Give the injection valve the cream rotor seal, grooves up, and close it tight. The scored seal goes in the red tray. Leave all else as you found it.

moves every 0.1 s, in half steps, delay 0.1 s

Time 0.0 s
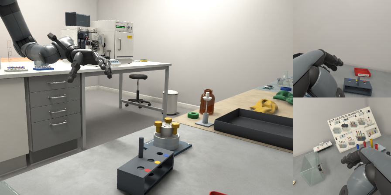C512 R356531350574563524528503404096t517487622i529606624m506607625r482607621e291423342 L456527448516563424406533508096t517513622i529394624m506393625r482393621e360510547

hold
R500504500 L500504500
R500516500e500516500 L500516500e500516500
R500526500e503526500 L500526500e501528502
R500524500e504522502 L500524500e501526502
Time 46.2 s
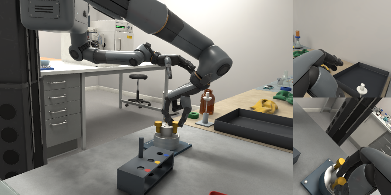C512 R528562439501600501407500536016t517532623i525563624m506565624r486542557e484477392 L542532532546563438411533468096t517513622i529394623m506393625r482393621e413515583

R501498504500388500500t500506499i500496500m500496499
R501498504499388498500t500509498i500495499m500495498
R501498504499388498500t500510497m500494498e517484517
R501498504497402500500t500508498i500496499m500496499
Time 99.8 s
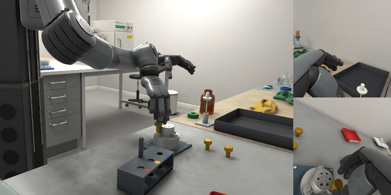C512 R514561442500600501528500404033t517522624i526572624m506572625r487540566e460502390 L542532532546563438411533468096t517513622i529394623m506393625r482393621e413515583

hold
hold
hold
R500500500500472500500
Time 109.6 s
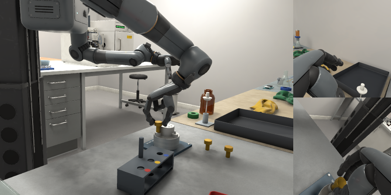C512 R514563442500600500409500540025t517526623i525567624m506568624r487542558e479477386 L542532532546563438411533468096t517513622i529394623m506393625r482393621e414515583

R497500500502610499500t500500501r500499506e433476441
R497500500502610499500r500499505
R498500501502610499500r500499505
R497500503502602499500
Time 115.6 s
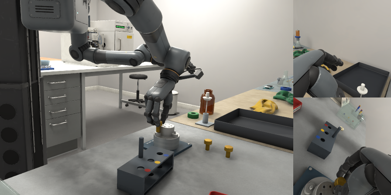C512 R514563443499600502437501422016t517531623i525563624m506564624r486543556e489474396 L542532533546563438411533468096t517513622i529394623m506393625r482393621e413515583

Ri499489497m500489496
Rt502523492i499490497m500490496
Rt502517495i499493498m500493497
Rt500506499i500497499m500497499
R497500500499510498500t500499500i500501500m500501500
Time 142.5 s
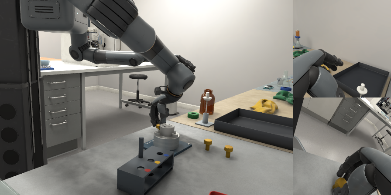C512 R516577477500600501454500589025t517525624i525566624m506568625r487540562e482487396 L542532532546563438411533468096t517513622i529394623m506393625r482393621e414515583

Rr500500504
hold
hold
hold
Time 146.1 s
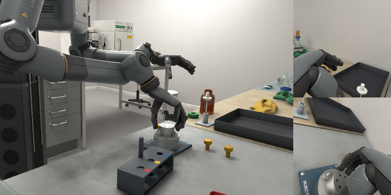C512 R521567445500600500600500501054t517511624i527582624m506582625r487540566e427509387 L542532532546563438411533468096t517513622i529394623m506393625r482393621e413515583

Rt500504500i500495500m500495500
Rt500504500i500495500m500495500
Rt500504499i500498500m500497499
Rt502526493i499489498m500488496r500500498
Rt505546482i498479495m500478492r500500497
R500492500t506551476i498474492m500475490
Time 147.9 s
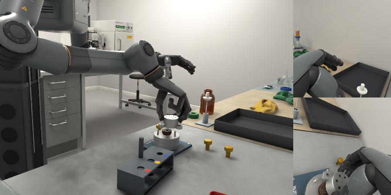C512 R525559441500600500600500501041t517518624i526575625m506576625r487542557e430506384 L542532532546563438411533468096t517513622i529394623m506393625r482393621e414515583

R568500428t502525494i499488498m500487496
R568498426499500498500
R566500427t502524494e538476486
R568508428t502523495m500488497e541478489
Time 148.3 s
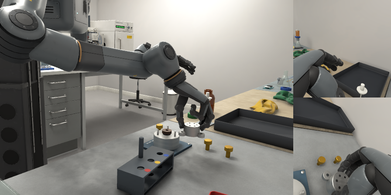C512 R540559425501600500600499502040t517519624i526575625m506576625r486542557e436501380 L542532532546563438411533468096t517513622i529394623m506393625r482393621e414515583

R556528439t501521495i499489498
R535552461i499490498m500489497
R516564481t502519496m500490497
R503560495t502518496i499491498
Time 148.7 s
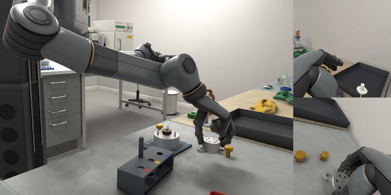C512 R550568413500600500600500501040t516519624i526575625m506576625r486542557e443499380 L542532532546563438411533468096t517513622i529394623m506393625r482393621e413515583

R498550501t502517497
R500536503i499492499
R498522501t502519496i499491499
Rt502521495m500490497
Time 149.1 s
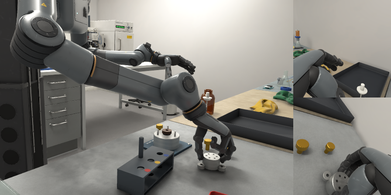C512 R551578413501600500600499501040t517518624i526575625m506576625r486542557e444504385 L542532532546563438411533468096t517513622i529394623m506393625r482393621e414515583

hold
Rt502519496
hold
R500504500t501510499i500495499m500495499
R500504500498498501500t500501500i500500501m500499500
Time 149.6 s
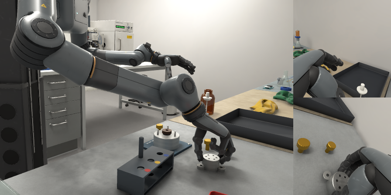C512 R551579413501600500600499501040t517519624i526575625m506576625r486542557e444505385 L542532532546563438411533468096t517513622i529394623m506393625r482393621e414515583

Rt500499500i500501500m500501500
R499504498501498502500t500499500i500502500m500502500
R499502498t500498500i500502500m500502500
R500500500500500500500t500498500i500503500m500503500
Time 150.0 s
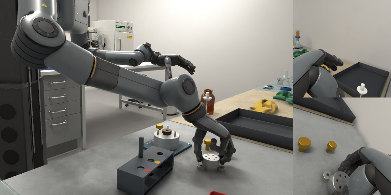C512 R550579413500600500600500503044t517517624i526577625m506578625r486542557e445504385 L542532532546563438411533468096t517513622i529394623m506393625r482393621e414515583

R500492500t500495500i500505500m500505500r500499504
R500480500500502500500t500496500i500503500m500503500r500499505
R500464500500504500500m500501500r500499505
R500448500t500499500r500499505
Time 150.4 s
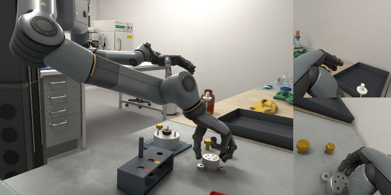C512 R550576413500600500600500502052t516512624i527581625m506582625r487541561e444504384 L542532532546563438411533468096t517513622i529394623m506393625r482393621e414515583

R492434509r500499505
R478430524
R460448542e477486483
R443476560t500501500
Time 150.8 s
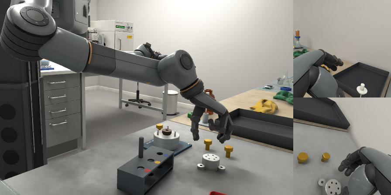C512 R547562416501600500600499501053t516512624i527581625m506581625r487540566e442500380 L542532532546563438411533468096t517513622i529394623m506393625r482393621e414515583

R435498569
R437504571
R441504564
R448504556
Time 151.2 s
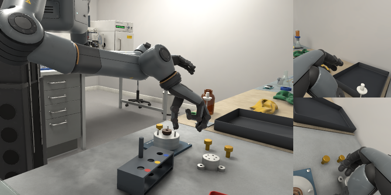C512 R534561431501600499600499501052t516512624i527581625m506581625r487540566e435502381 L542532532546563438411533468096t517513622i529394623m506393625r482393621e414515583

R455502549
R461502544
R466502537
R472502529
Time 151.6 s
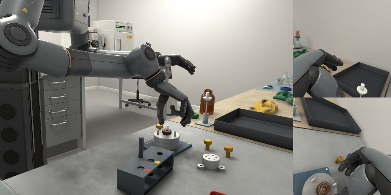C512 R524562441501600499600499501052t516513624i527581625m506581625r487540566e430506384 L542532532546563438411533468096t517513622i529394623m506393625r482393621e414515583

R482500519
R491500508
hold
hold
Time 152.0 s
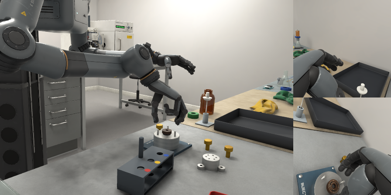C512 R521562445500600499600500501052t516513624i527581625m506581625r487540566e427508386 L542532532546563438411533468096t517513622i529394623m506393625r482393621e414515583

R503520500t500502500i500497500m500497500
R503538500500498500500t500505500i500495500m500495500e501502504
R500542500i500495500m500495500e501504504
R500536500t500504500i500495500m500495500
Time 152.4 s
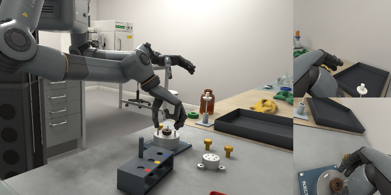C512 R521567445500600499600500502046t517515624i526578625m506578625r487540566e428508387 L542532532546563438411533468096t517513622i529394623m506393625r482393621e413515583

R500522500t501505499i500496499m500497499
Rt502520495i499488497m500490497r500500498
Rt500502500i500498500m500498500r500500501
Rt500507499i500497499m500496499r500500498
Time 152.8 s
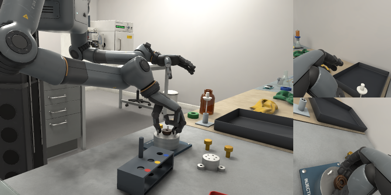C512 R521571445500600499600500502027t518526622i526569624m506571623r487540565e428509388 L542532532546563438411533468096t517513622i529394623m506393625r482393621e413515583

Rt499492501i501506501m500504501r500500501
Rt500498501i500499501m500499501
Rt500497501i499494501m500493501
Rt501509499i500497500m500497500
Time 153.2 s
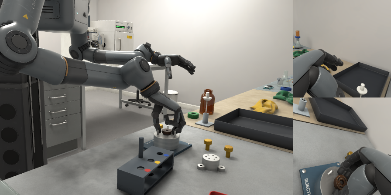C512 R521571445500600499600500502033t517522623i526571625m506571624r487540566e428509388 L542532532546563438411533468096t517513622i529394623m506393625r482393621e414515583

Rt503533489i499485495m500486494r500500498
Rt506550475i498476490m500478488r500500497
Rt508551470i498473489m500475487
Ri498473489m500474487r500500497
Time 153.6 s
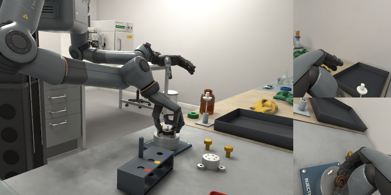C512 R521571445500600500600500502021t516529622i525566624m506567623r487540564e427509388 L542532532546563438411533468096t517513622i529394623m506393625r482393621e414515583

R502496499i498472488r500500497
R502492499
R503488500r500500497
R503482500
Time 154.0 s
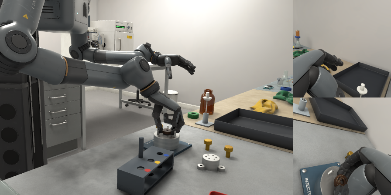C512 R521571445500600499600500502021t516529623i525567624m506567624r487540561e427509388 L542532532546563438411533468096t517513622i529394623m506393625r482393621e414515583

R501476502
R500474500t509549470r500501498
R499474498
R500472500
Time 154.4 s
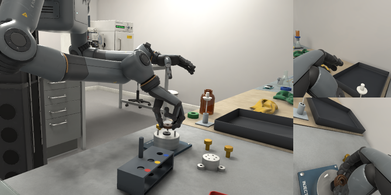C512 R521566445501600499600499502021t516529623i525566624m506567624r487541558e428509387 L542532532546563438411533468096t517513622i529394623m506393625r482393621e414515583

R498474501r500501499
R500480500
R500490500
hold
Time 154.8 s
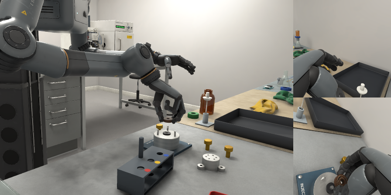C512 R521561445500600499600500502021t516529623i525566624m506567624r487542557e428507386 L542532532546563438411533468096t517513622i529394623m506393625r482393621e414515583

hold
hold
R497468500501504489500
R496436495500508476500e471490491
R499424474498512467500
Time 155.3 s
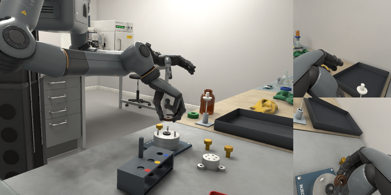C512 R521558445504600500600496501021t516529623i525566624m506567624r487542557e427507385 L542532532546563438411533468096t517513622i529394623m506393625r482393621e413515583

R507430449499514462500
R516454423497516463500
R523482404497518469500
R525498394496516471500
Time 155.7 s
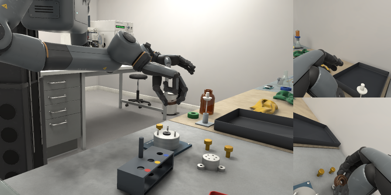C512 R523544435529596496595471491021t516529623i525566624m506567624r487542557e415503383 L542532532546563438411533468096t517513622i529394623m506393625r482393621e414515583

R525504394496516471500e451492511
R523504395495518473500e463502516
R523504395494518478500
R526502396495518488500
